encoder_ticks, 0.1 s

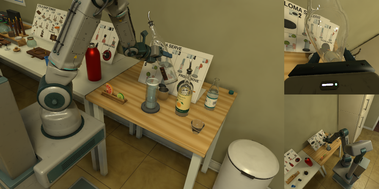R joints 41 23 37 130 34 -42 112, 613 -136 302, 83 -37 -42, -10 -83 55, 68. Torso joints 598. Base. Camera -302 -602 774, 69 44 -57, 57 -82 4
2513,2308,2472,3529,2430,1567,3318,68,598,0,0,2048

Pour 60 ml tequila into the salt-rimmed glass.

2515,2363,2506,3481,2368,1614,3356,52,599,0,0,2048
